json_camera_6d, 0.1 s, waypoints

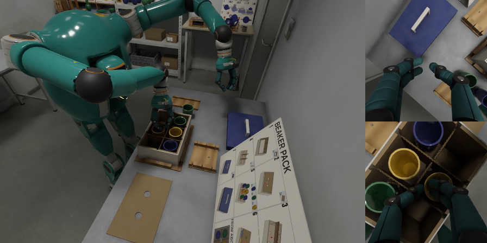R -85 24 821, 4 94 34, -91 17 -39, 8, tips 0 -12 145, 12 12 146, -12 13 147. L 211 -163 880, 17 87 47, -90 33 -27, 12, tips 0 15 146, 12 -14 146, -12 -14 147. Base. Camera 645, 3 -74 -67
{"right": {"position": [-0.085, 0.024, 0.821], "rotation": [0.421, 0.290, -0.859, -0.906, 0.175, -0.385], "gripper": 0.008, "thumb": [0.000, -0.012, 0.145], "index": [0.012, 0.012, 0.146], "middle": [-0.012, 0.013, 0.147]}, "left": {"position": [0.211, -0.163, 0.880], "rotation": [0.390, 0.376, -0.841, -0.904, 0.328, -0.273], "gripper": 0.012, "thumb": [0.000, 0.015, 0.146], "index": [0.012, -0.014, 0.146], "middle": [-0.012, -0.014, 0.147]}, "base": [0.000, 0.000, 0.000]}

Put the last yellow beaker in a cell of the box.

{"right": {"position": [-0.085, 0.023, 0.821], "rotation": [0.420, 0.282, -0.863, -0.906, 0.174, -0.385], "gripper": 0.010, "thumb": [0.000, -0.014, 0.145], "index": [0.012, 0.012, 0.146], "middle": [-0.012, 0.013, 0.147]}, "left": {"position": [0.211, -0.164, 0.880], "rotation": [0.394, 0.375, -0.839, -0.902, 0.332, -0.275], "gripper": 0.012, "thumb": [0.000, 0.015, 0.146], "index": [0.012, -0.014, 0.146], "middle": [-0.012, -0.014, 0.147]}, "base": [0.000, 0.000, -0.001]}
